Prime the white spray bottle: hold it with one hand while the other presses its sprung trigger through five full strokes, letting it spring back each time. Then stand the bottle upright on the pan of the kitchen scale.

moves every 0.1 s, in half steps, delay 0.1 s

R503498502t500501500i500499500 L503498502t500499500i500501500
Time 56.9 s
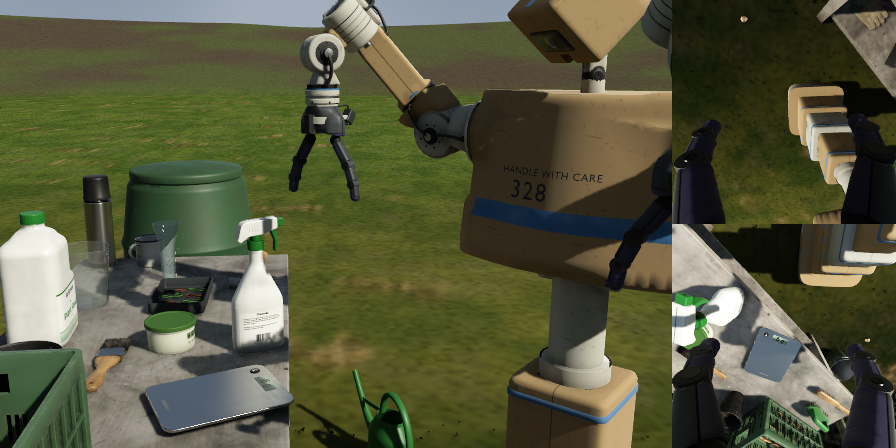C513 R494552552500600500576500434126t500426646i500574647e509475606 L589554412500600500425500566126t500575646i500426647e636482443

R497500510498504503500t500512500i500488500 L495500509503496502500t500488500i500512500
R484504523492508509500 L483502518511488504500e484506504
R469508540488514516500t500510499i500490499e503524555 L471504529518482506500t500490500i500511500
R461512551486518520500t500507499i500490499e514524566 L463504539521478508500t500493500i500511500
R456514555485520521500t500506500i500489500e524524570 L457506542524476510500t500494500i500511500
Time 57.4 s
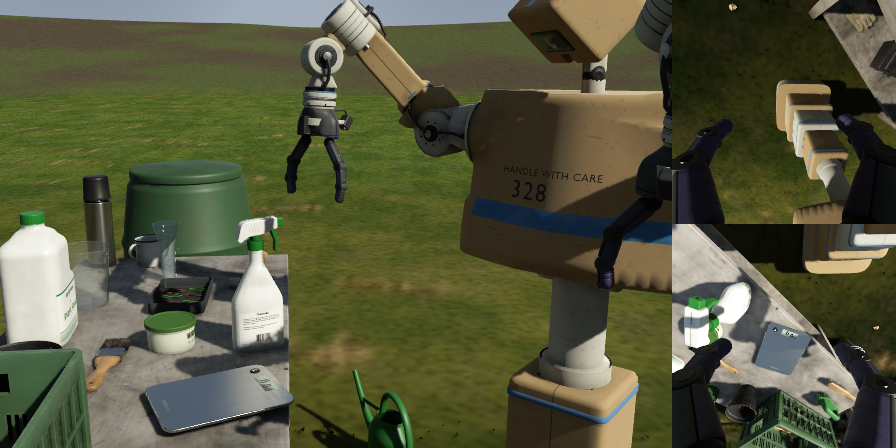C513 R490553556494600495572501430107t500438646i500561647e509478613 L585555415498600507420494560107t500562646i500438647e633483443

R456516555484520523500t500505500i500488500e529526568 L458508540527474509500t500495500i500511500e485524489
R457516554484520523500t500506500i500488500e529532568 L458510540527474509500t500494500i500504500
R459514555484520523500t500507500i500488500e531536562 L460508541526474511500t500493500i500504500
R458514556484520523500t500508500i500488500e532542560 L458508540526474511500t500497500i500501500
R460514553484520523500t500508500i500489500e528546556 L462508538524476510500t500493500i500518499
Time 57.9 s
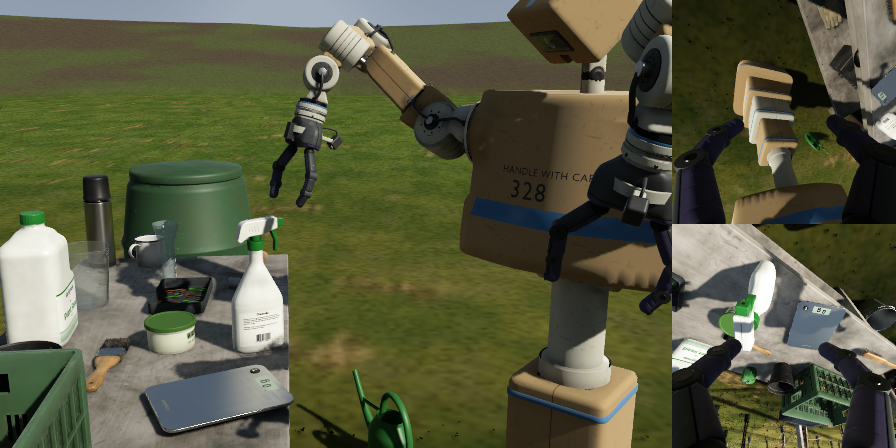C513 R476559571471594482556501417076t500449646i500542647e517487632 L571558427484594530409474533083t500551647i500451647e630489439

R463512548488518521500t500508500i500495500e521546547 L466506534521478508500t500498500i500502500
R468510542490516517500t500508500i500496500e521538535 L472504528517482507500t500498500
R480506530493512512500t500509500 L483502518512488507500i500493500
R495500513t500504500i500492499
R502498504501502503500t500516497i500474493 L503498502
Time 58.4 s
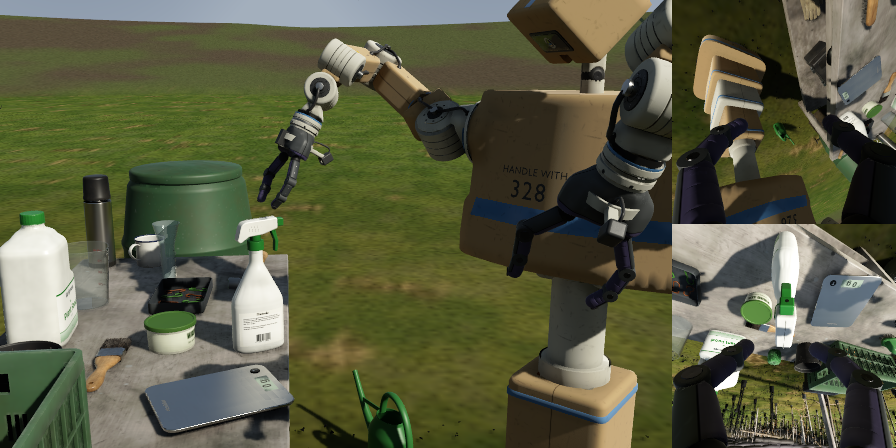C513 R467562581456587477545499411054t500462646i500533647e524498644 L563559435473588540407465514077t500548647i500454647e632497434

Rt500506499i500493499
Rt500500501i500509502
Ri500515503
Rt500497501
R506492501 L508498502
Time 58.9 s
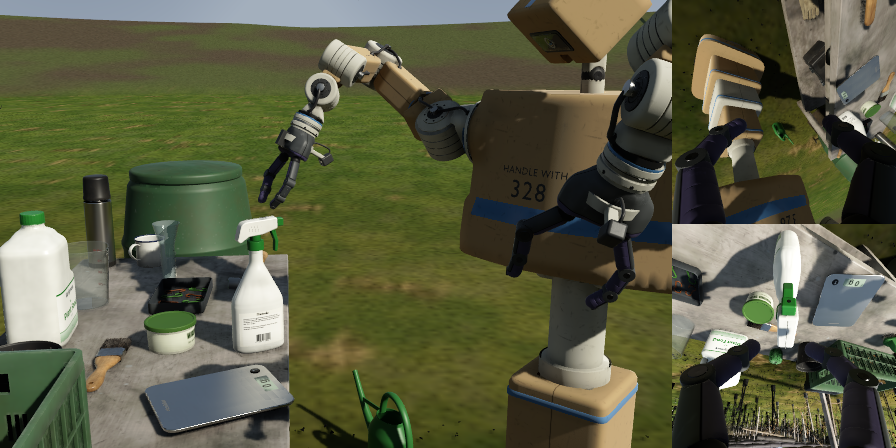C513 R467562581455587478544500410047t500467646i500531646e524498644 L563559435473587540407465514078t500548647i500453647e632497433

hold
hold
R503496502
hold
R503498499t500504500i500497500
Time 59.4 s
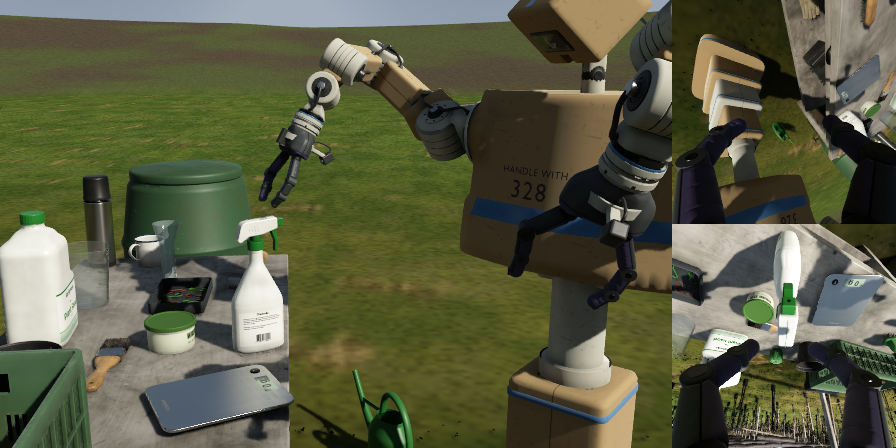C513 R467561582455587478544500410050t500467646i500533646e524498644 L563559435473587540407465514078t500548647i500453647e633497433

R497512494t500505500i500495500
R487530487t500505500
R479544485t500506500i500495500
R474550485t500506500i500495500
R479544488499500502500t500506500i500495500
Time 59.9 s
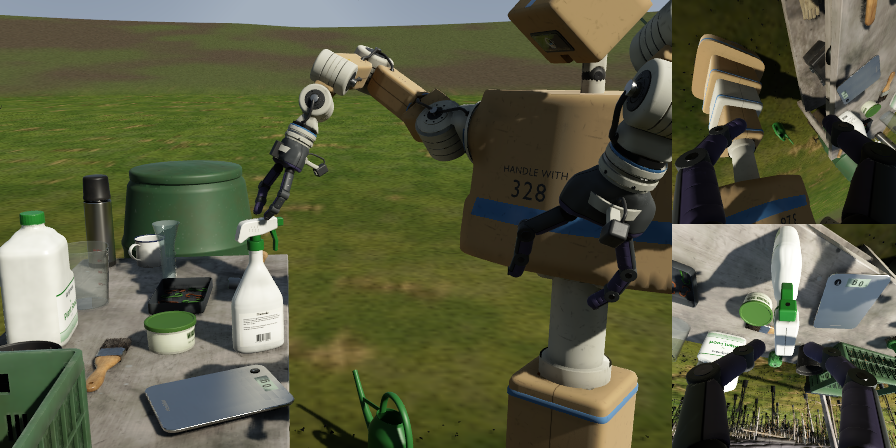C513 R464569579456587478545500410037t500474646i500527646e519500643 L563559435473587540407465515078t500548647i500453647e633497433

R486532492t500506500i500496500
R494516494t500506500i500496500
Rt500506500i500496500
Rt500503500i500496500
Rt500499499i500496500
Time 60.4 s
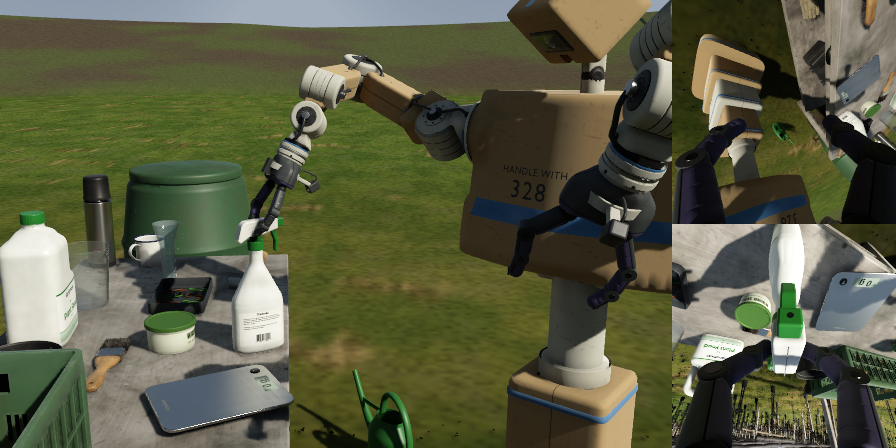C513 R460575577455587478545500410023t500482646i500521646e514504641 L563559435473587540407465515078t500548647i500453647e633497433

Rt500512496i500485495
Rt500526487i500467483
Rt500537477i500455468
Rt500536477i500453466
R504496500t500535478
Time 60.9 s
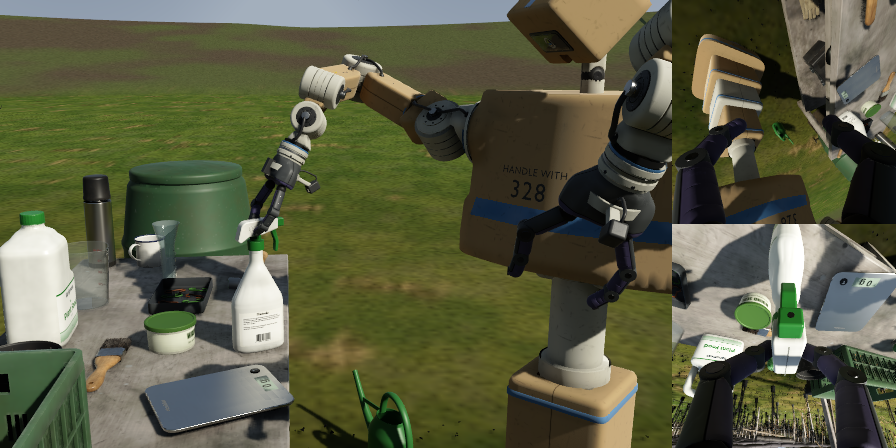C513 R460575577455587478544500410017t500485645i500518646e513504641 L563559435473587540407465515078t500548647i500453647e633497433

R504494500 L497498510506494501500t500496500i500506500
R504490500 L483502520514488504500t500499500i500501500
R503484499 L471506529519482507500
R504476498 L464508537523478509500
R508472491500498500500 L462508540523476509500
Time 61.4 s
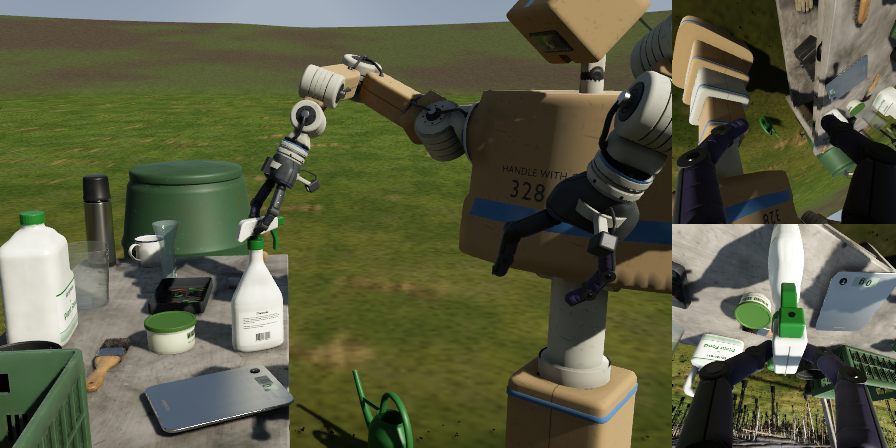C513 R460575577455587478544500410017t500485645i500518646e513504641 L559560439468583545407462505074t500546647i500455647e634501431

R511466481500494500500 L462508540524476510500
R513468470499490502500 L461508539524474510500
R513470461499488502500e479496481 L462506538524474510500
R516472449500484500500e477482472 L462506538524476510500
R519472439500480500500e474478466 L461506539526476511500
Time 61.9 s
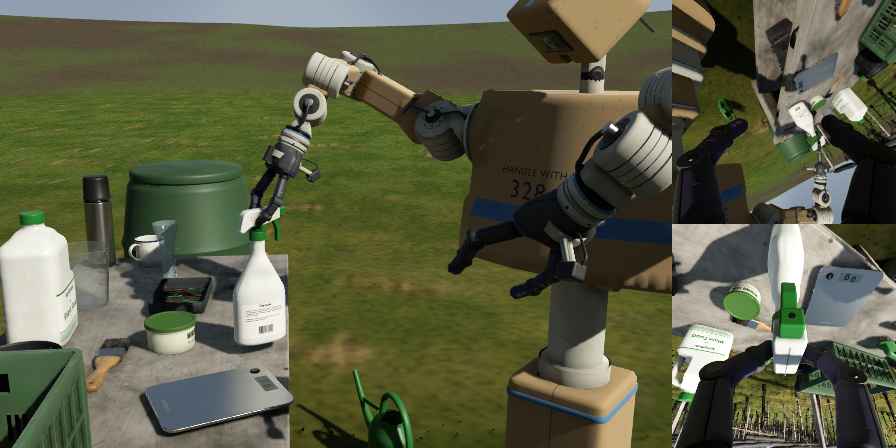C513 R462568570457586474551500414017t500485645i500519646e511503638 L546562450450568553414458473076t500547647i500455647e637516425

R522474427500476500500e469476458 L460508541526474511500
R523476418497474501500e470472448 L462508540524476510500
R525480410497472501500e475460439 L462508540524476510500
R527482400497470501500 L460508541524476510500
R528484398499468502500 L461506539524476510500
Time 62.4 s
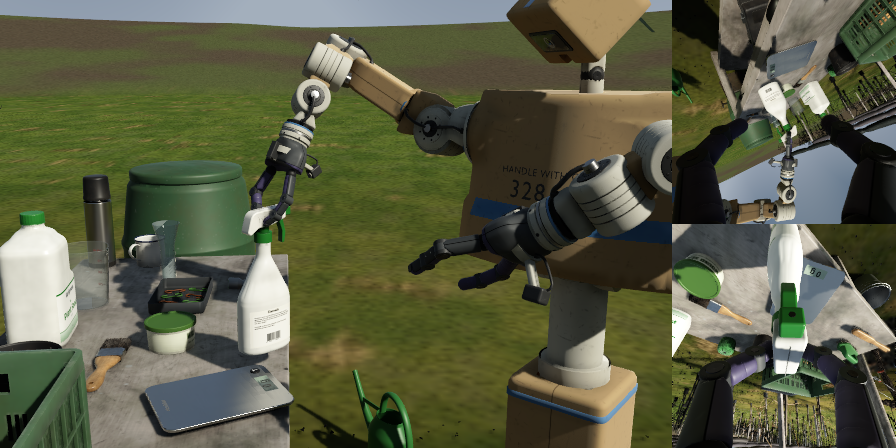C513 R467565551463587467567500426017t500485645i500519646e504495626 L535564460435553554425460448076t500547647i500455647e637532424

R527486395499466502500 L461508542524474510500
R528488393497466501500 L460508544524474510500
R529486396497466501500e479482418 L461508542524476510500
R529486396497466501500e481486417 L460508544524476510500
R526486401497468501500 L461508542524476510500
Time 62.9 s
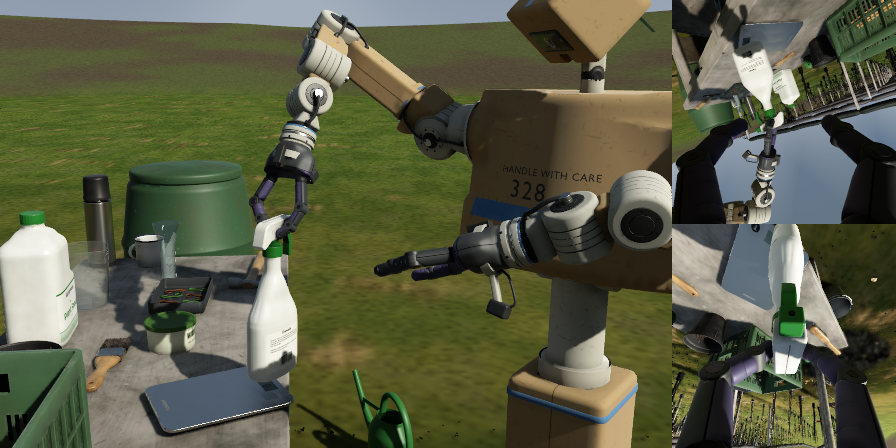C513 R473564523474587458586501448017t500485645i500518646e499485605 L523566470420536547442469425076t500547647i500455647e634547427

R522486411497472501500 L461506542524476510500
R522484420497476501500e487506435 L461506542524476510500
R519484432497478501500e483518446 L460508544524474510500
R517486440497480501500e484520451 L460508544524474510500
R514488453499484502500e488518458 L462506540523476509500
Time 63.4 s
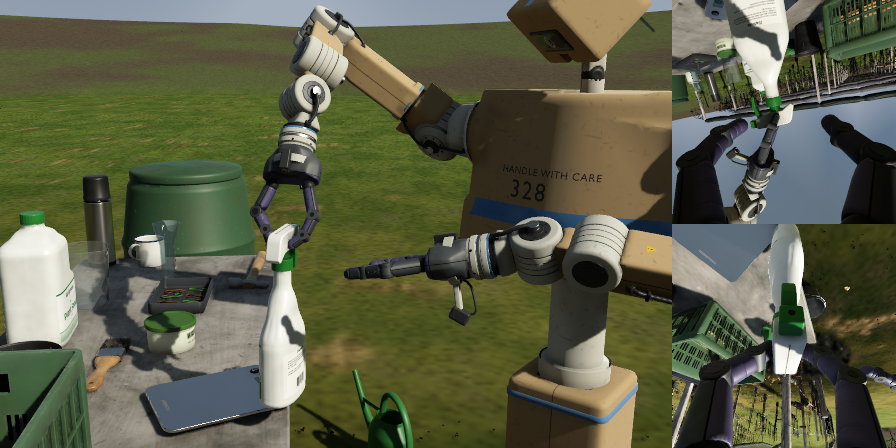C513 R479563499487587453596500472017t500485645i500518646e496484587 L510569482407519533464486408076t500547647i500455647e628562437

R512488463499488502500 L467506536519478507500
R510490476497492501500 L472504532518482506500
R506492485497496501500 L479502527515486506500
R505492491499498502500e495510488 L488500516509490505500
Re496508491 L499500506
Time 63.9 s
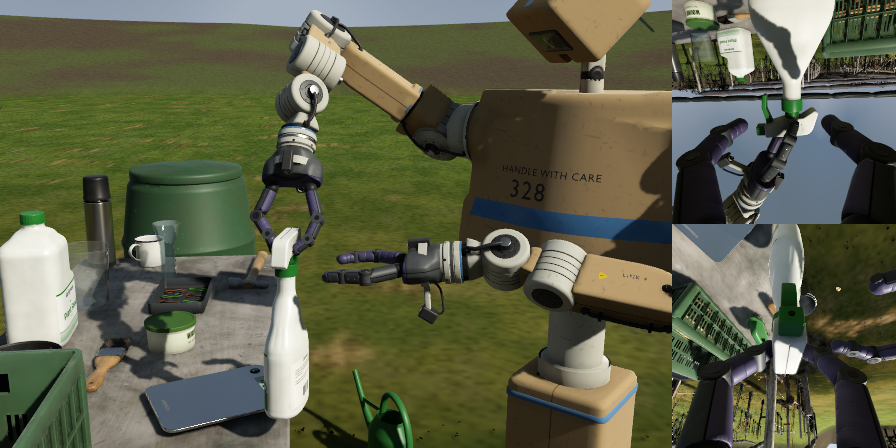C513 R481562491490587451598500480017t500485645i500518646e494487580 L501570490402509520480500402076t500547647i500455647e621573450

R504492500
Rt500534479i500452465
L504496500
hold
hold
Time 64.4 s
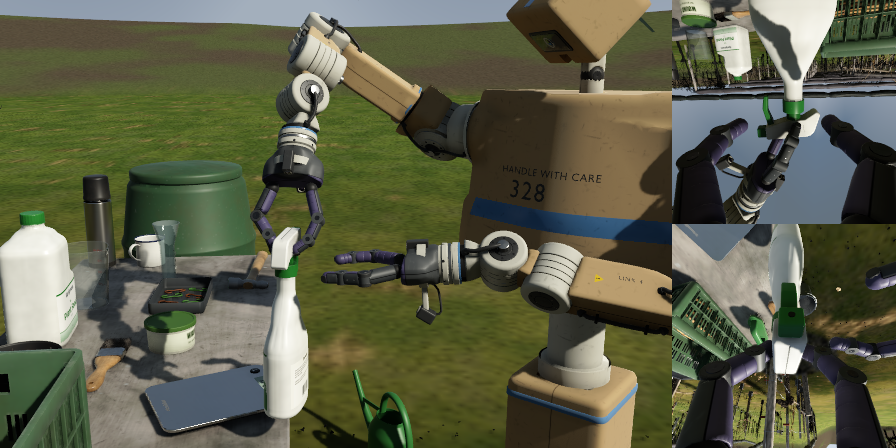C513 R481562490490587451598500480017t500485645i500518646e494488579 L501571490402509519481500402076t500547647i500455647e620575452

L503494499
hold
hold
hold
L481498505500502500500i500501500
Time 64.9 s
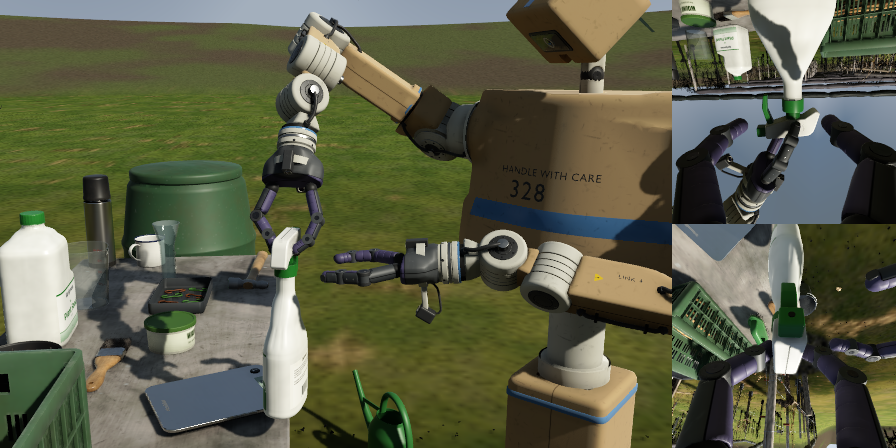C513 R481562490490587451598500480017t500485645i500518646e494488579 L501570490402509519481500402076t500547647i500455647e620574452

L458502508t500491499i500515499
L442504512500502500500t500497500i500502500
L441504514t500488499i500517498
L451502513t500502500i500495500
L467500509
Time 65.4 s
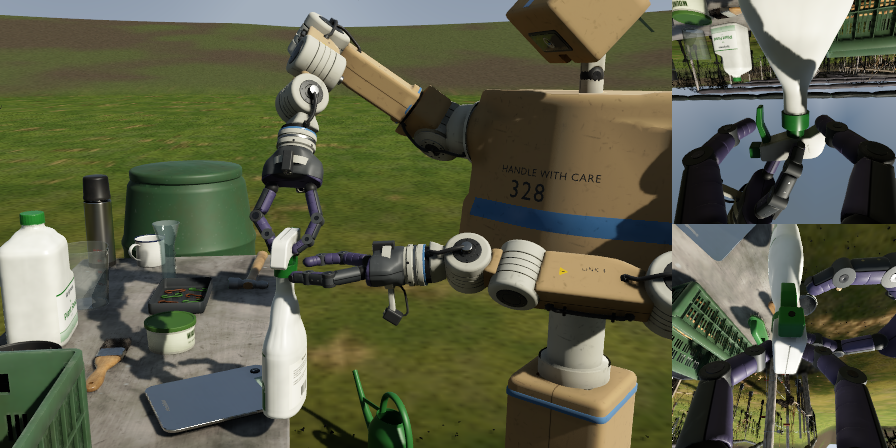C513 R481562490490587451598500480017t500485645i500518646e494488579 L489572492402509520480500402060t500540646i500463646e611571458

L484498504i500490501
Li500494500
Li500498500
hold
Lt500494500i500506500
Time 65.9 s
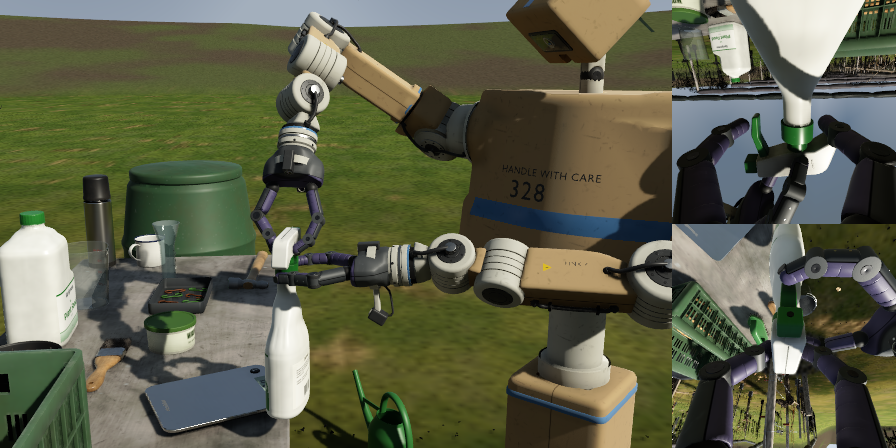C513 R481562490490587451598500480017t500485645i500518646e494487579 L484572493402509520480500402071t500543646i500456647e607568462

L504496498t500488500i500512500
L502496492t500488500i500512500
L503496488t500492500i500499500
L503496488t500491498i500519497
Lt500481494i500539489
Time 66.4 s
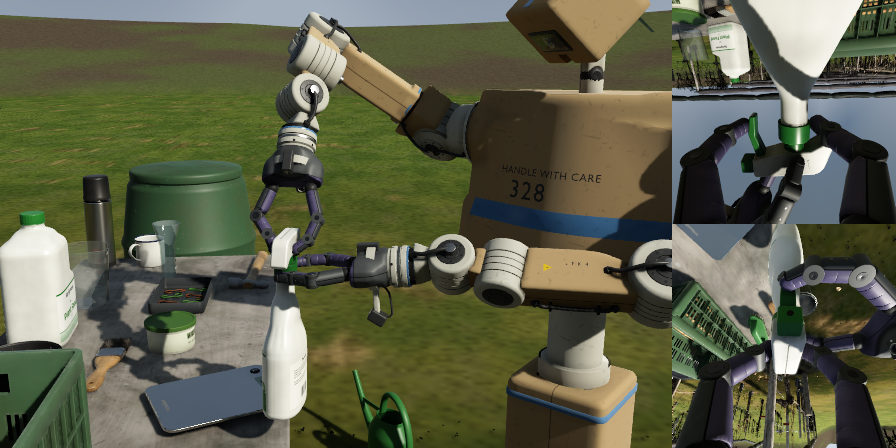C513 R481562490490586451598500480017t500485645i500518646e494488579 L483572492403509520480500402059t500533647i500457647e607568461

Lt500474490i500552480
Lt500475491i500544482
Lt500471489i500543481
hold
hold
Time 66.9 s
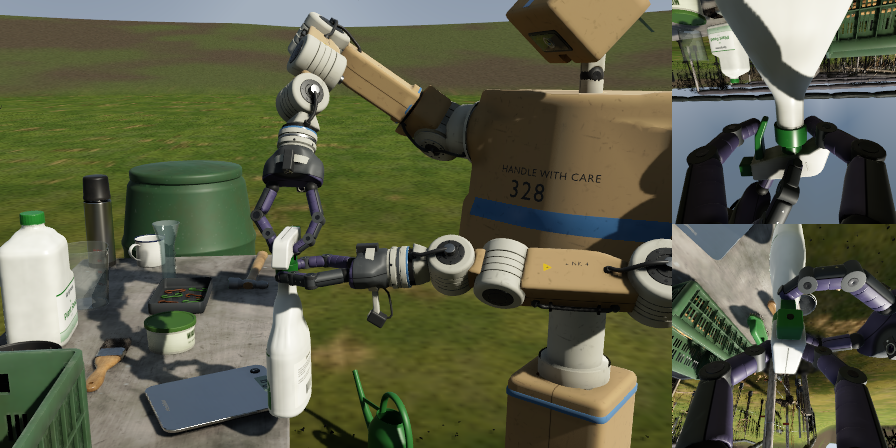C513 R481562490490586451598500481017t500485645i500518646e494487579 L483572491403509520480500402042t500528645i500469645e607568461

L506494501t500485496i500524494
L508494507t500501500i500501500
L508494510t500503500i500498500
L507494511t500503500i500497500
Lt500507500i500497500
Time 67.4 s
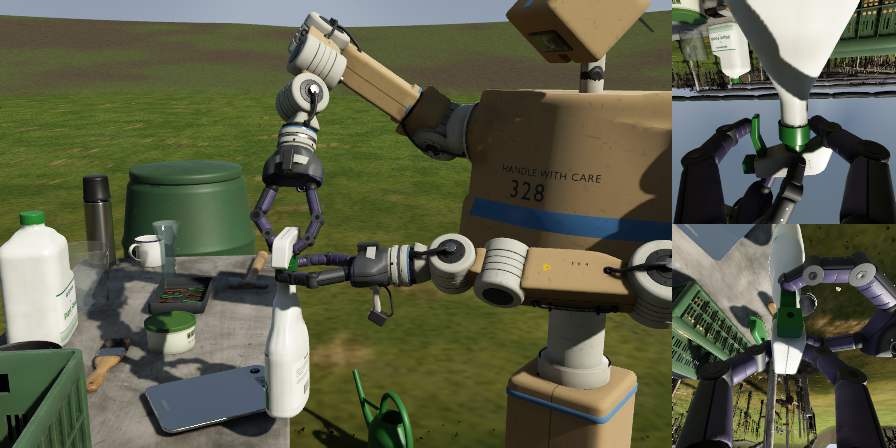C513 R481562490490587451598500480017t500485645i500518646e494487579 L484572492402509520480500402058t500535646i500460647e607568462

Lt500508500i500497500
Lt500508500
L504498500t500503500
Li500501500
Lt500499500i500501500
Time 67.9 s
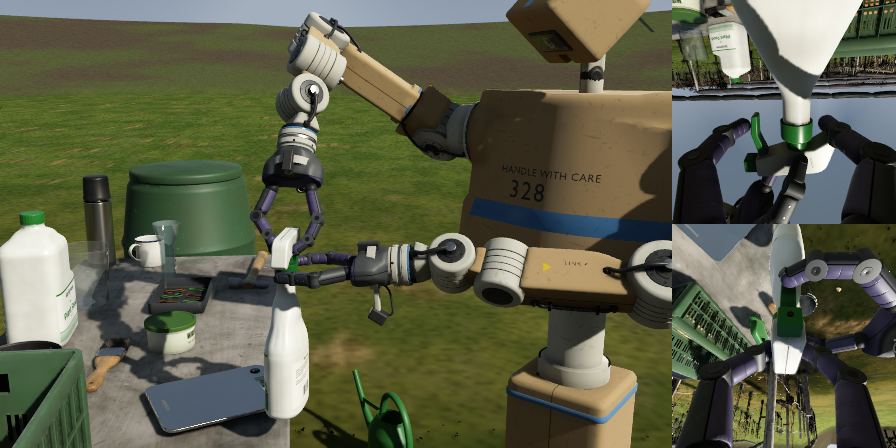C513 R481562490490587451598500480017t500485645i500518646e494488579 L484572493402509520480500402069t500543646i500457647e607568462

Lt500494500i500506500
L504496498t500488500i500512500
L504496493t500488500i500512500
L502496489t500496500i500501500
L502496489t500491498i500520496
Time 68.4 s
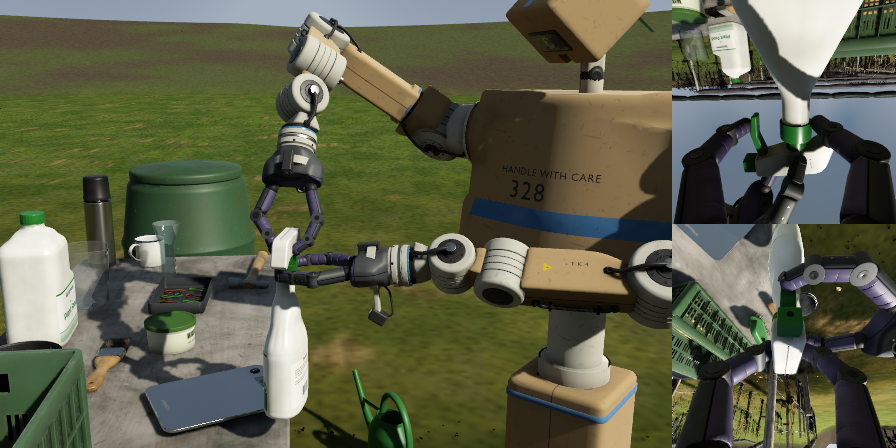C513 R481562490490586451598500480017t500485645i500518646e494488579 L484572492403509520480500402058t500535646i500460647e607568462

L502496492t500480494i500538488
Lt500472490i500550480
Li500543483
Lt500471490i500543482
Li500542482
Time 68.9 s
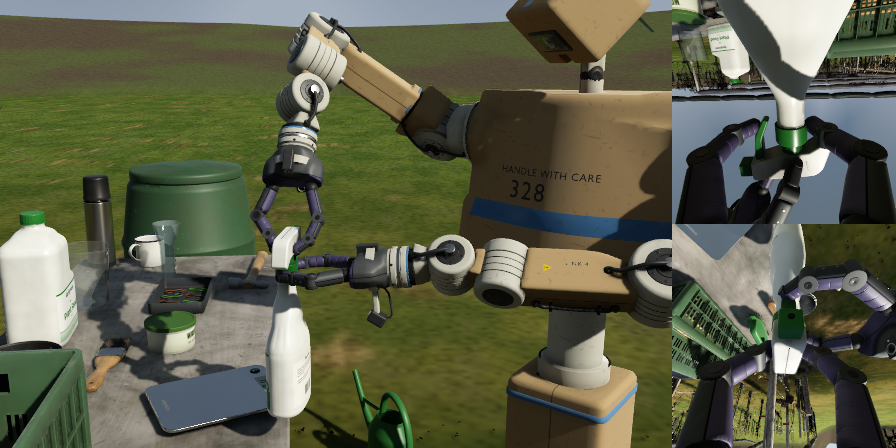C513 R481562490490586451598500480017t500485645i500518646e494487579 L483572491403509520480500402043t500529644i500469645e607568461

hold
Lt500479493i500534488
L506494501t500493498i500513498
L508494507t500501500i500499500
L508494510t500503500i500498500
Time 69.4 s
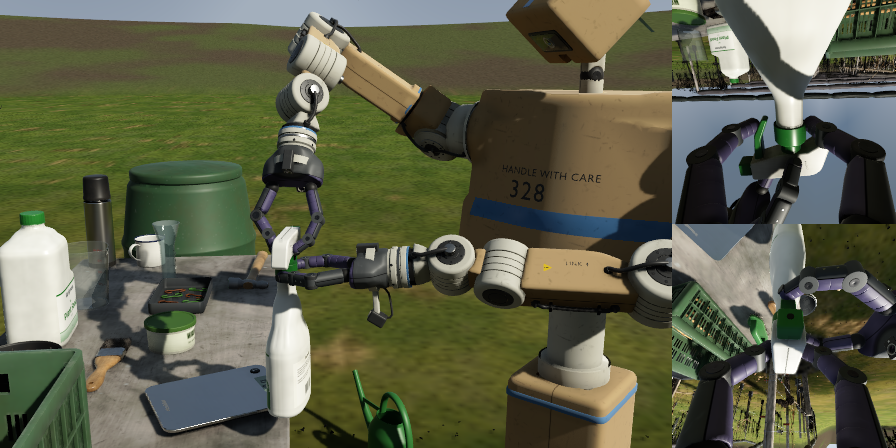C513 R481562490490587451598500480017t500485645i500518646e494487579 L483572491402509520480500402045t500529645i500467646e607568461

L507496509t500503499i500499499
L506496506t500508500i500498500
Lt500509500i500497500
Lt500508501i500497500
Lt500502500i500499500
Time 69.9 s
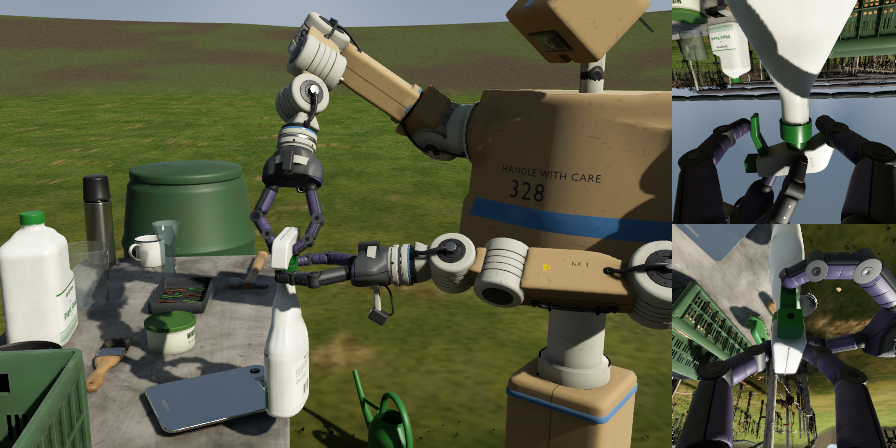C513 R481562491490587451598500480017t500485645i500518646e494488579 L484572493402509520480500402068t500542646i500458646e607568462

Lt500499500i500501500
hold
Lt500494500i500506500
Rt500534480i500452464 L502496497t500488500i500512500
L501496494t500488500i500512500
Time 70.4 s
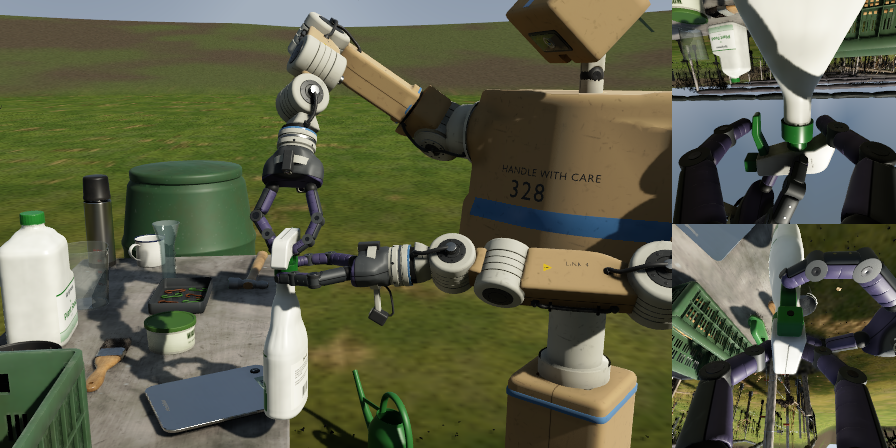C513 R481562490490587451598500480017t500485645i500518646e494488579 L484572493402509520480500402062t500539646i500460646e607568462

L502496489t500496500i500501500
L502498489t500491498i500519496
L502496492t500480494i500538489
L503496495t500473491i500550481
Lt500474491i500543483
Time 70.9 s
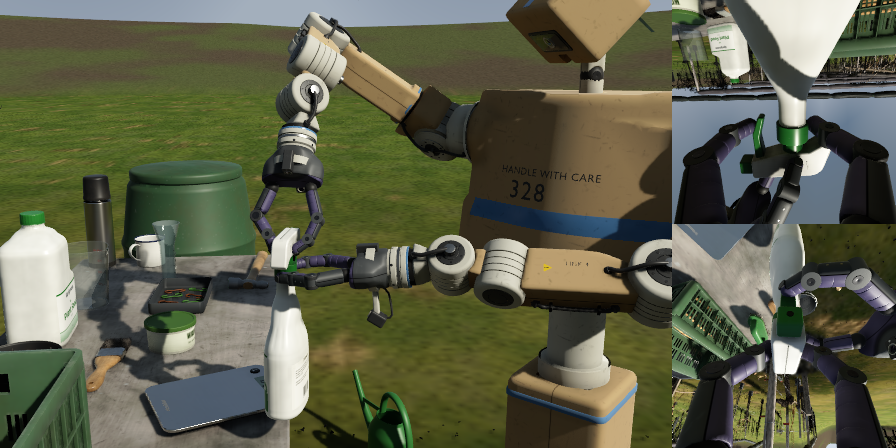C513 R481562490490586451598500480017t500485645i500518646e494488579 L483572491403509520480500402044t500529645i500468645e607568461

Lt500471489i500543482
hold
hold
L506494501t500479493i500534488
L508494507t500493498i500513497
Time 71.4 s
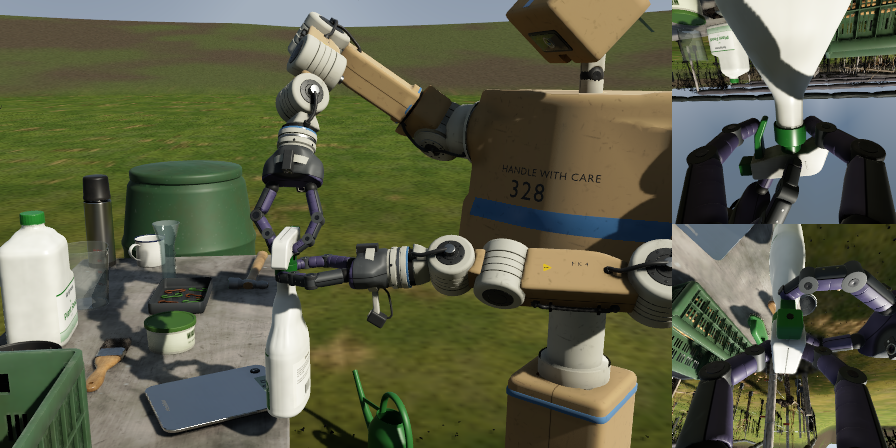C513 R481562490490587451598500480017t500485645i500518646e494487579 L483572491402509520480500402043t500528645i500468646e607568461

L508494510t500501500i500499500
L507494511t500503500i500497500
Lt500502500i500499500
Lt500507500i500498500
Lt500508500i500497500
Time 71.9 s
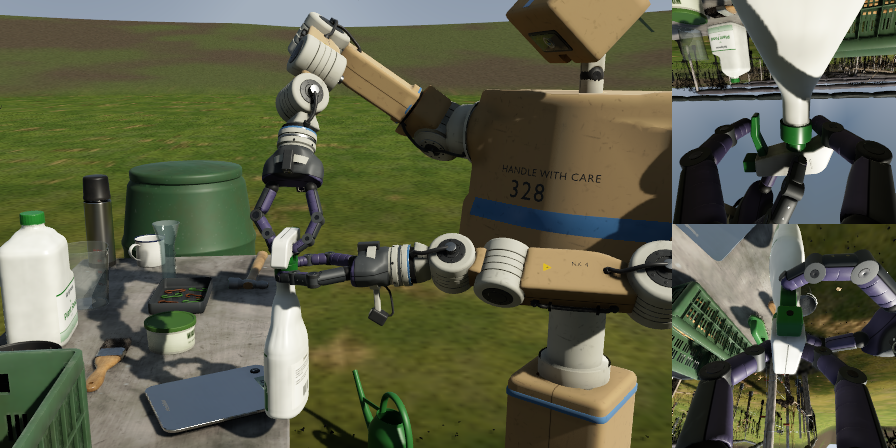C513 R481562491490587451598500480017t500485645i500518646e494487579 L484572493402509520480500402059t500536646i500460646e607568462

Lt500508500i500496500
L504498500t500503500i500498500
Lt500499500i500501500
hold
hold
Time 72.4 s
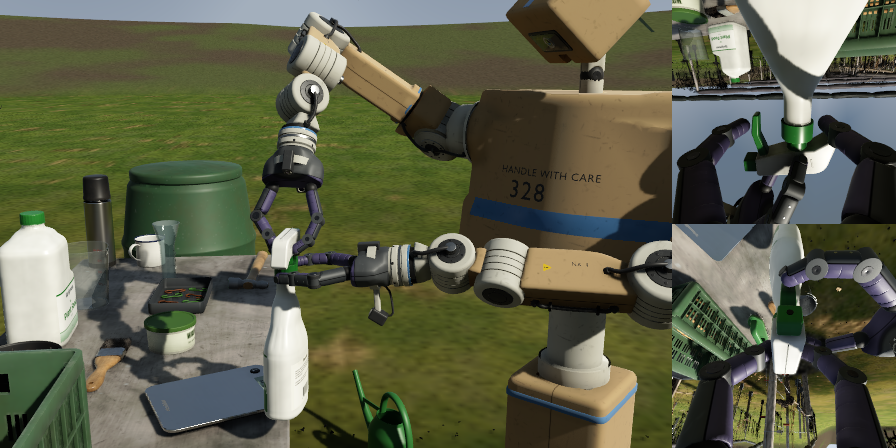C513 R481562490490587451598500480017t500485645i500518646e494488579 L484572493402509520480500402070t500543646i500457646e607568462

L504496498t500488500i500511500
L501496494i500512500
L502496489t500488500i500499500
L503496488t500496500i500510499
Lt500486496i500530493
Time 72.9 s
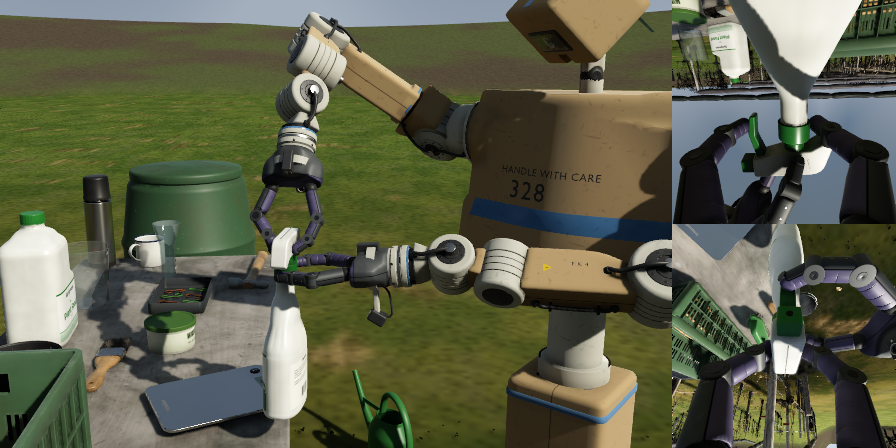C513 R481562490490586451598500480017t500485645i500518646e494488579 L483572491403509520480500402059t500532646i500457647e607568462

R505492503 Lt500477492i500549484
Lt500474490i500549481
Lt500471489i500543482
Lt500470489
Lt500471489
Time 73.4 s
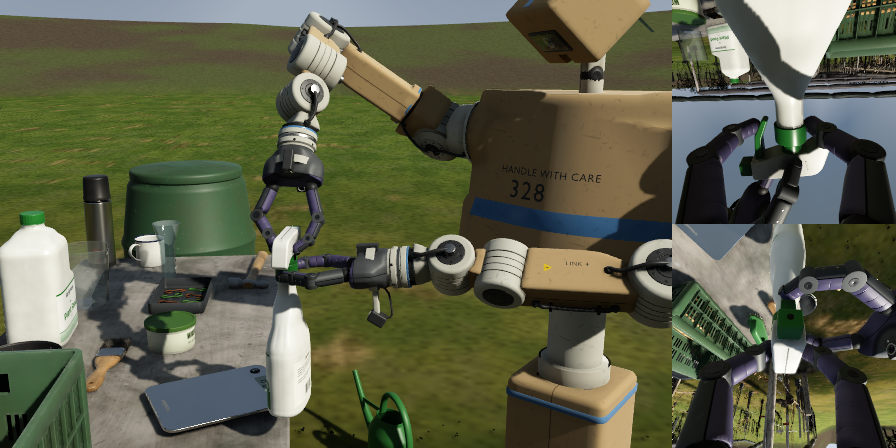C513 R481562490490586451598500480017t500485645i500518646e494487579 L483572491403509520480500402042t500528645i500469646e607568461

Lt500478493i500534488
L505494503t500493498i500513497
L508496507t500502500i500499500
L507496511t500503500i500498500
L507496509t500503500i500499500
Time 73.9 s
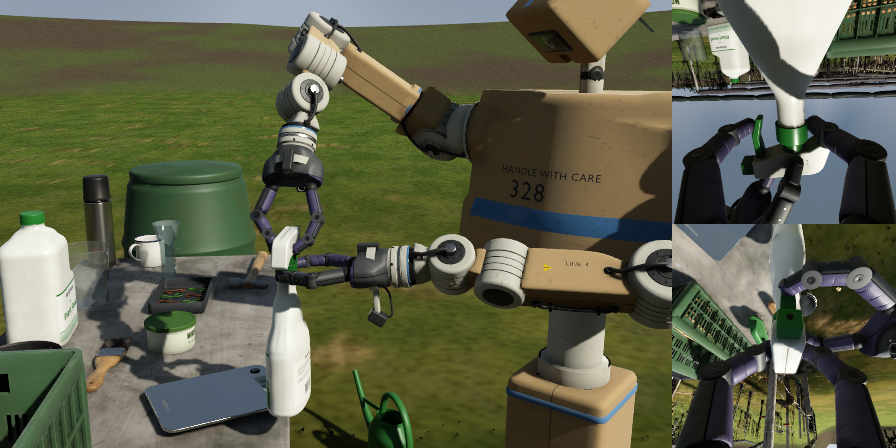C513 R481562490490587451598500480017t500485645i500518646e494487579 L484572492402509520480500402055t500532646i500461647e607568461

L506496506t500509500i500498500
Lt500510500i500497500
hold
Lt500502500i500499500
Lt500499500i500501500
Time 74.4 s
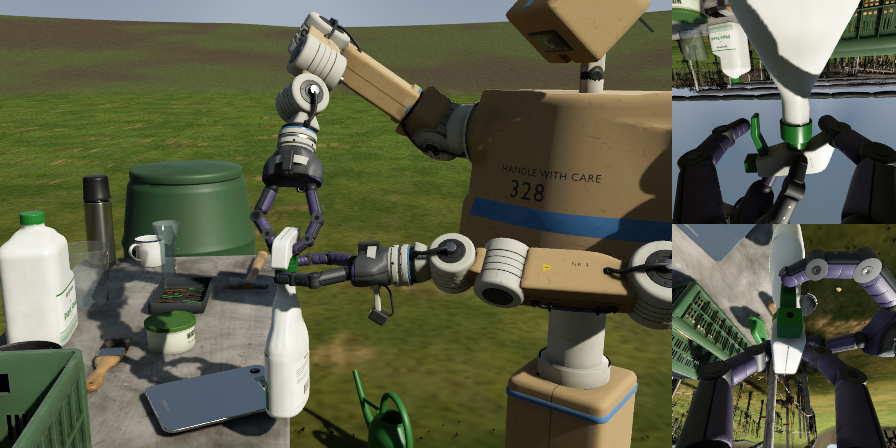C513 R481562491490587451598500480017t500485645i500518646e494487579 L484572493402509520480500402070t500544646i500457647e607569462

hold
Lt500494500i500506500
L504496498t500488500i500512500
L501496494t500488500i500512500
L502496489i500499500
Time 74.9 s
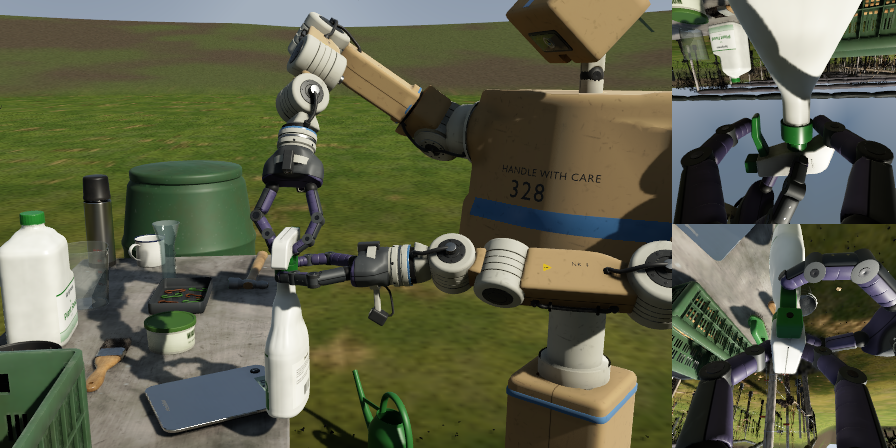C513 R481562490490587451598500480017t500485645i500518646e494487579 L484572493402509520480500402058t500536646i500461647e607568462

L502496489t500491498i500519496
L502496492t500481494i500538489
Lt500474490i500552480
Lt500475491i500544483
Lt500471490i500543482
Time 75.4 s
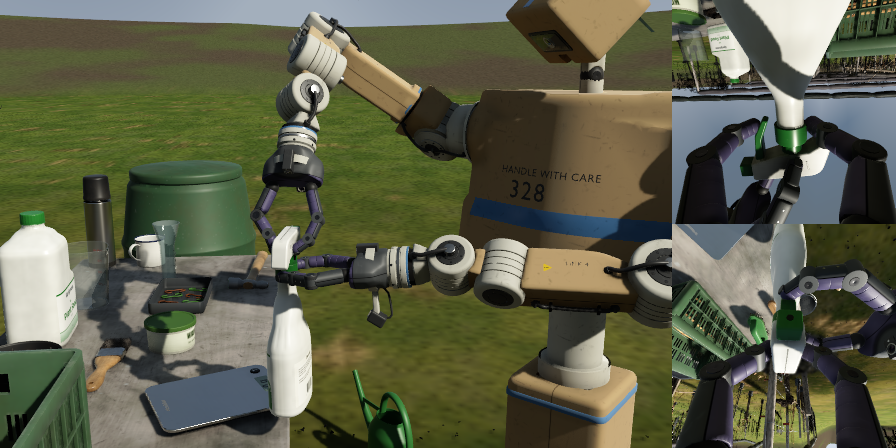C513 R481562490490586451598500480017t500485645i500518646e494487579 L483572491403509520479500402043t500528644i500469645e607568461

hold
hold
L506494501t500479493i500534488
L508494507t500493498i500513497
L507494511t500501500i500499500
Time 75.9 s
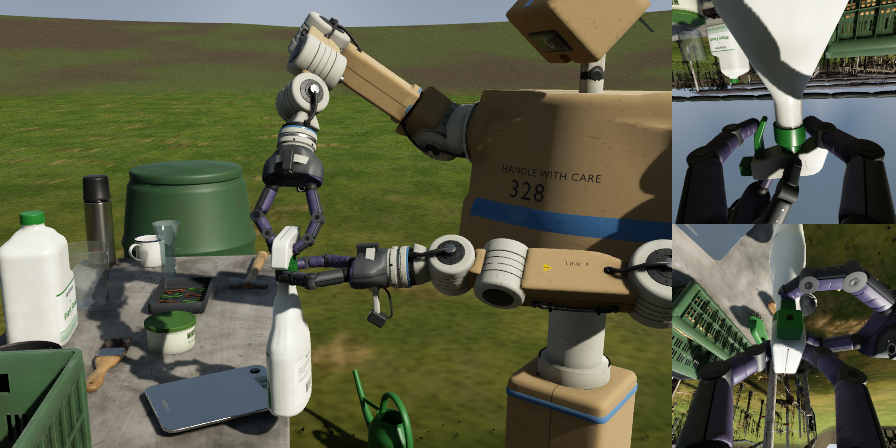C513 R481562490490587451598500480017t500485645i500518646e494487579 L483572491402509520480500402042t500527645i500468646e607568461

L507496511t500503500i500497500
L505496508t500502499i500499499
Lt500508500i500498500
Lt500508500i500496500
Lt500508500
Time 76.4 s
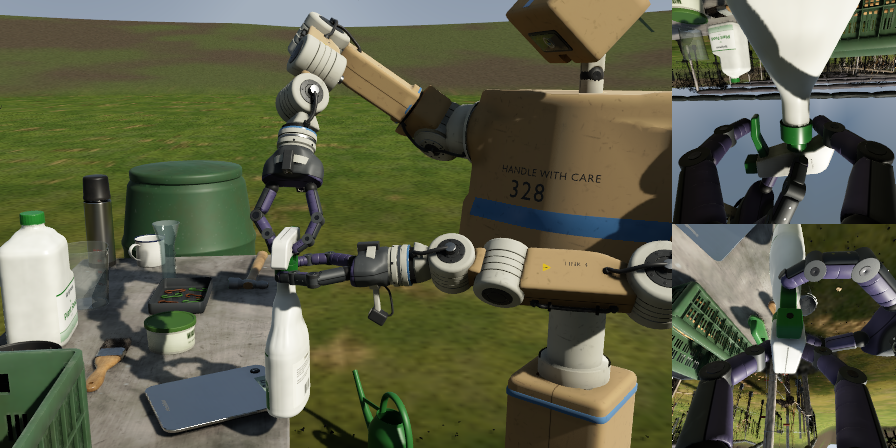C513 R481562490490587451598500480017t500485645i500518646e494487579 L484572493402509520480500402063t500539646i500459646e607568462

Lt500502500i500499500
Li500501500
L508496498t500506500i500494500
L526494495t500508500i500492500
L549494492i500493500
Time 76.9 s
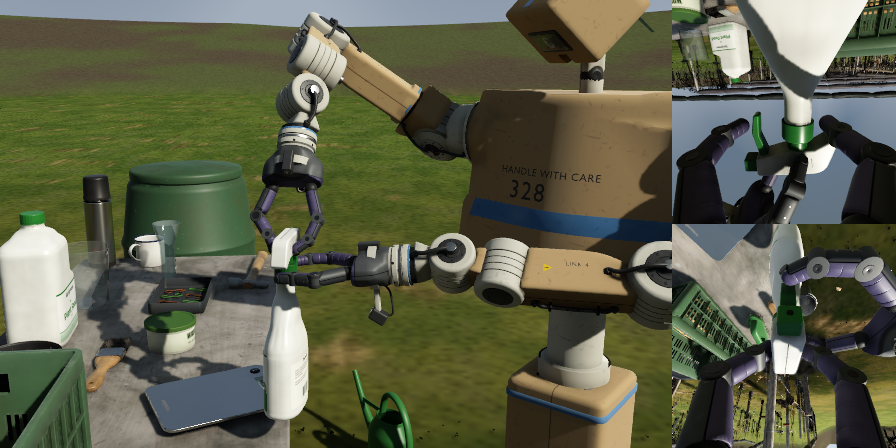C513 R481562490490587451598500480017t500485645i500518646e494487579 L484572493402509520480500402075t500546646i500454647e607569462

R501492505 L570492488e548516454
R495492509 L581490485
R485492514 L582490483
R476494521 L574490485
R468494527 L562490490
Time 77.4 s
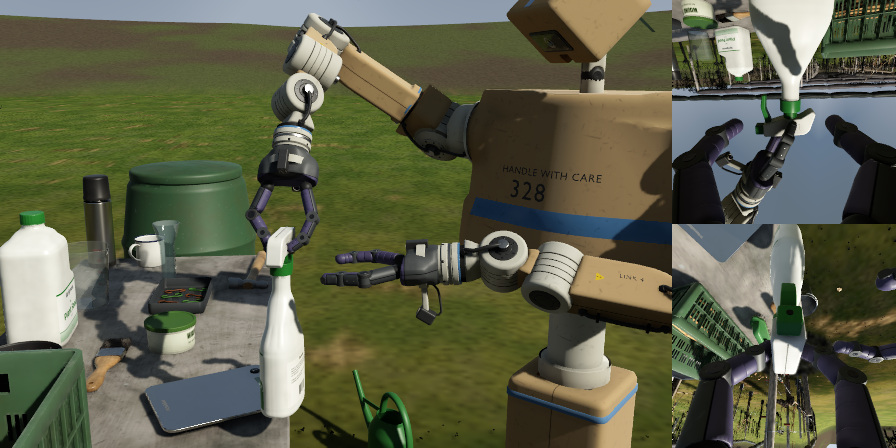C513 R478562492490587451598500480017t500485645i500518646e493488581 L503571489402509520480500402084t500551646i500450646e620573451

R457494533 L549492492
R447494539 L531494495
R441494544
R437496549
R437500549
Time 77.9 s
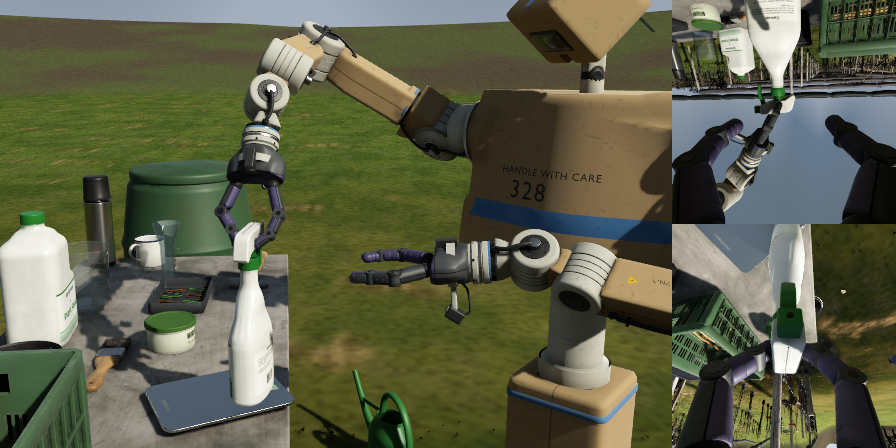C513 R464563502490587451598500480017t500485645i500518646e491491588 L511570487402509520480500402084t500551646i500450646e629575446

R439502545
R446504540
R456508535
R464508530
R472508523
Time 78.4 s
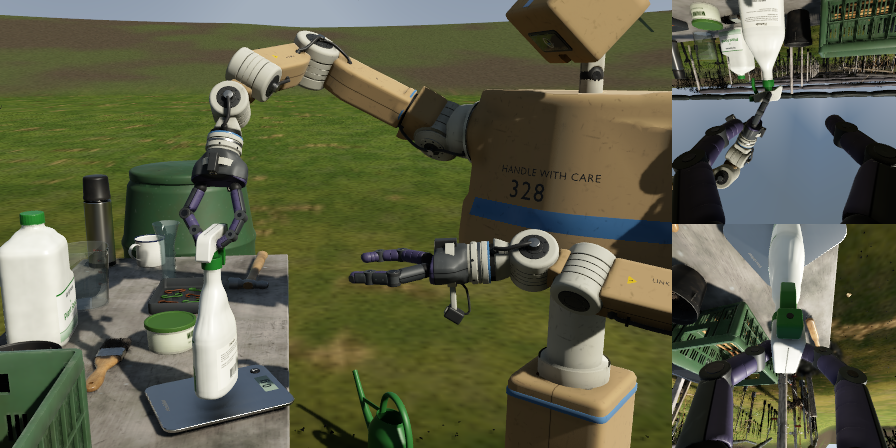C513 R449566512490587451598500481017t500485645i500518646e490495593 L510570487402509520480500402084t500551646i500450646e629575446

R484508516
R492510509
R499508506
R502506504
R503502502
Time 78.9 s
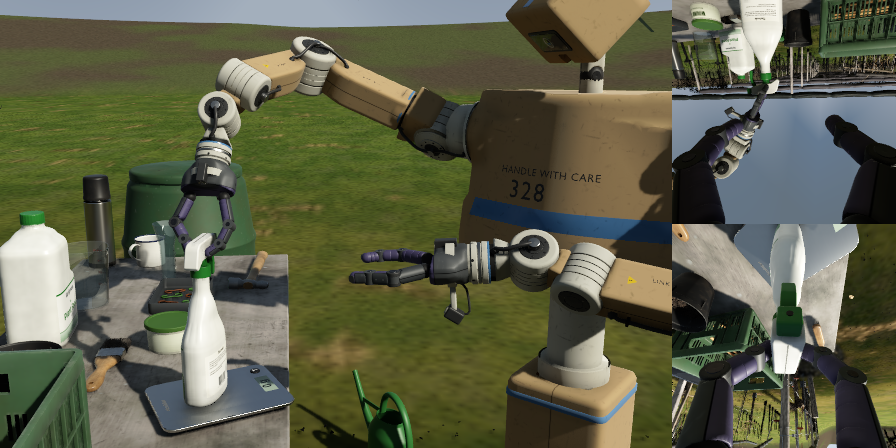C513 R445570515490587451598500480017t500485645i500518646e488497594 L510570487402509520480500402084t500551646i500450646e629575446

R504500500500498500500
hold
R505500503
hold
hold
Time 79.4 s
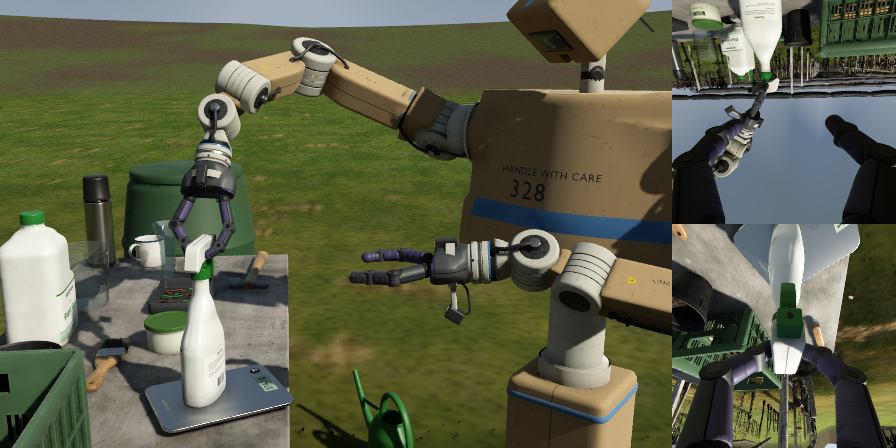C513 R445571515490586451598500481017t500485645i500518645e488498593 L511570487402509520480500402084t500551646i500450646e629575446

hold
R504502500t500518492i500471486
Rt500499500i500499500
R505500503t500498500i500502500
R506496506t500497500i500504500
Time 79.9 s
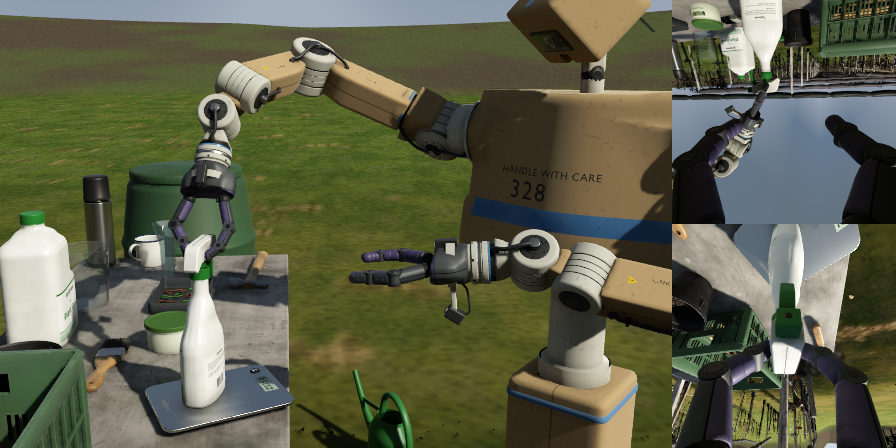C513 R444571515490586450598500481019t500483646i500518646e488498593 L511570487402509520480500402084t500551646i500450646e628575446

R507482511t500489500i500510500
R509464517t500477499i500520500
R509444524t500477499i500515501
R511430529t500490500
R510426531t500500501
